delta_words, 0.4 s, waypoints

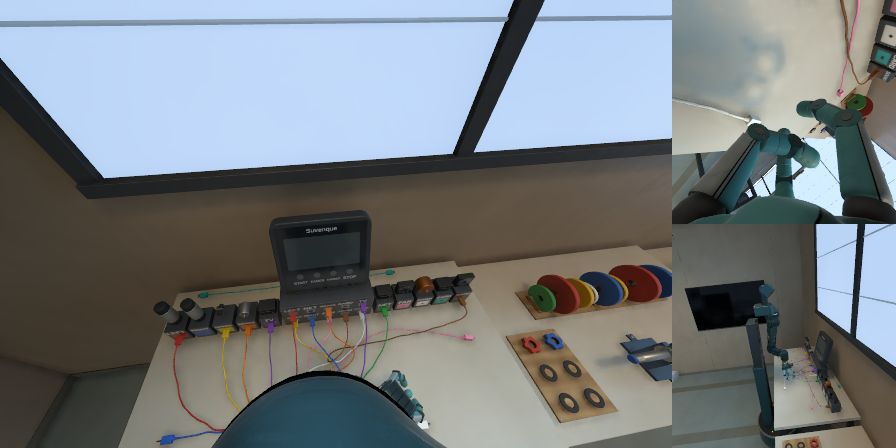R 189 770 98, 57 77 28, 70 -63 32, 38, tips 0 29 107, 23 13 152, -22 13 153. Base. Head -8 45. Camera 849, 0 71 70, 100 0 0

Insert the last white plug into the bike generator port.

R right 36 down 19 near 55 tipnear 1 cw 19 tipleft 1 open 1t500500499i500500500m500500500 B500500500
